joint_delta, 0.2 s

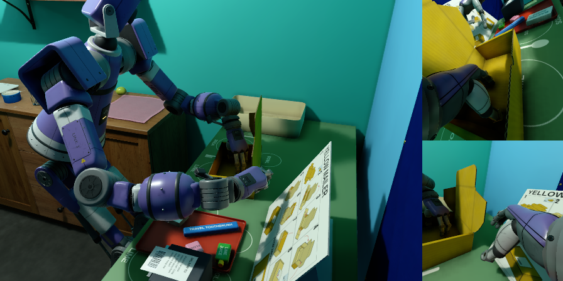R joints 59 34 -23 76 101 -58 -41, 583 -142 876, 2 62 -78, 70 55 45, 70, tips 15 4 125, 23 90 125, 6 89 126, -10 41 66. L joints 47 30 -27 102 52 -71 -27, 486 112 777, 1 0 -100, -55 83 0, 70, tips 15 -4 125, 24 -89 126, 7 -87 125, -10 -40 66. Torso joints 413. Base. Camera 679 -955 1461, -23 85 -47, 97 25 -2

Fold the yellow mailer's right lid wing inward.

R504493489521478517528499i500500500r500500500 L495499497488498507493498t500497500i500501500m499500500r500500498 B500500500
